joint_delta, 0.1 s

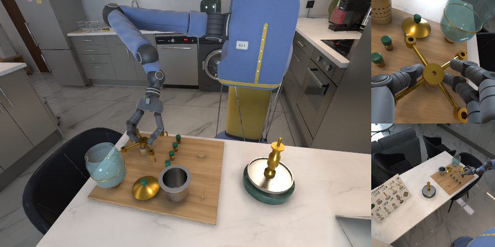R joints 113 59 -123 123 -43 -34 -149, 823 -308 868, 72 8 -68, 28 -94 19, 39, tips 0 -28 177, 15 38 178, -15 28 180. Torso joints 545. Base. Camera 1258 101 1343, -72 -36 -59, -40 92 -7

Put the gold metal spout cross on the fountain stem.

R525473513508476527524485t500506499i500500500m500489497 T501 B500500500
